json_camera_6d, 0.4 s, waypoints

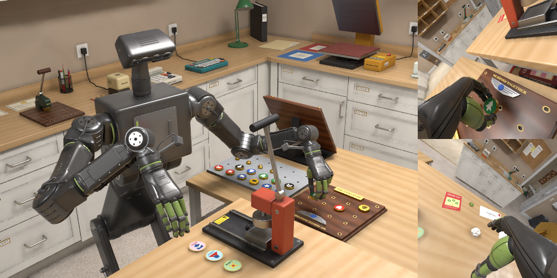R -95 208 1300, 4 91 40, 59 30 -74, 96, tips 15 -12 123, 21 106 124, 4 106 125, -13 107 122, -28 104 102. L 391 201 1843, 3 92 40, -34 -36 87, 32, tips 14 -21 124, 24 -69 126, 6 -68 125, -10 -43 56, -22 -42 51. Base. Camera 1822, -4 -92 -40
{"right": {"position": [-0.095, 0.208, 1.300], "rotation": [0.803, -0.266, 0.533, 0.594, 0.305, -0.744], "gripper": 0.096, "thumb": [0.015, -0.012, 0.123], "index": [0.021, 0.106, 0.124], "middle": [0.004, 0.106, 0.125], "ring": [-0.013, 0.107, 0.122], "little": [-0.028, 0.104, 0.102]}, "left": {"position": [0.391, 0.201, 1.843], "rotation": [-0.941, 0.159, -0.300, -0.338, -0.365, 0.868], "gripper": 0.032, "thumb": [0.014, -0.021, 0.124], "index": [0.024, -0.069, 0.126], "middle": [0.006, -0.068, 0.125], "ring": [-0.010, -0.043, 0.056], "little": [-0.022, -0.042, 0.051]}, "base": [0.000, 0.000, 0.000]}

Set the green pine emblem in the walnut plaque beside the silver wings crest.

{"right": {"position": [-0.095, 0.208, 1.300], "rotation": [0.803, -0.266, 0.533, 0.594, 0.303, -0.745], "gripper": 0.096, "thumb": [0.015, -0.012, 0.123], "index": [0.021, 0.106, 0.124], "middle": [0.004, 0.106, 0.125], "ring": [-0.013, 0.107, 0.122], "little": [-0.028, 0.104, 0.102]}, "left": {"position": [0.391, 0.208, 1.845], "rotation": [-0.941, 0.159, -0.300, -0.338, -0.365, 0.868], "gripper": 0.018, "thumb": [0.015, -0.036, 0.121], "index": [0.023, -0.062, 0.124], "middle": [0.006, -0.062, 0.123], "ring": [-0.010, -0.043, 0.056], "little": [-0.021, -0.041, 0.051]}, "base": [0.000, 0.000, 0.000]}
